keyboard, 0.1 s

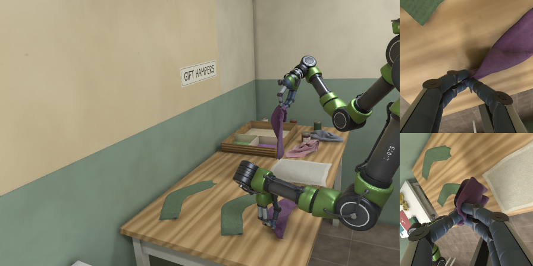R 366 348 1462, -38 89 -26, 73 46 50, 0, tips 0 -14 142, 12 0 144, -12 -1 146. L 205 665 996, 14 99 -3, 81 -9 58, 0, tips 0 6 146, 12 -4 147, -12 -5 148. Base. Camera 1500, -2 29 96, 100 8 0

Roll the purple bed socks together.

L> a5 f7 i1 l1
